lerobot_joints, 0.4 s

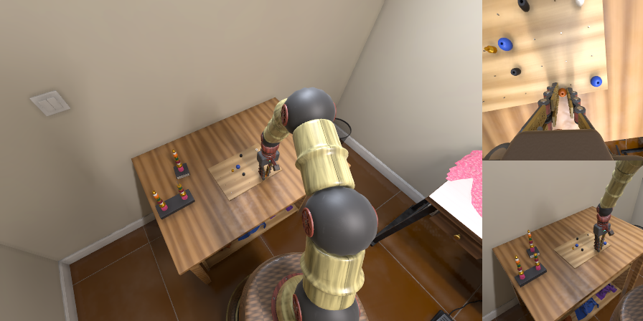R joints 5 31 39 80 0 29 -19, 611 -51 32, 0 0 -100, 23 -97 0, 17. Torso joints 256. Base. Camera 51 178 977, 57 -11 -81, -18 -98 0
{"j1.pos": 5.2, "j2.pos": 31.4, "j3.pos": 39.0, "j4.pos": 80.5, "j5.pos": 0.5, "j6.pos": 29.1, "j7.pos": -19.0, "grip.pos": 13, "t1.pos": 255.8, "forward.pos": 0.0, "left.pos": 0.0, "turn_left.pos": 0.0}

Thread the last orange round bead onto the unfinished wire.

{"j1.pos": 4.6, "j2.pos": 29.7, "j3.pos": 38.7, "j4.pos": 81.5, "j5.pos": 0.5, "j6.pos": 29.9, "j7.pos": -18.4, "grip.pos": 7, "t1.pos": 255.8, "forward.pos": 0.2, "left.pos": -0.1, "turn_left.pos": 0.0}
